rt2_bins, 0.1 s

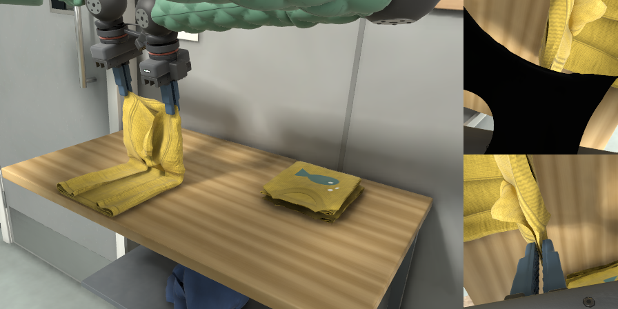R 701 -23 1011, 21 0 -98, 98 1 21, 6. L 699 125 1027, 21 0 -98, -98 0 -21, 4. Base. Camera -13 -658 1283, 78 51 -37, 56 -82 5

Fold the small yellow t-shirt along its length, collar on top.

0 131 128 130 128 129 128 241 131 128 130 128 130 128 242 128 128 128
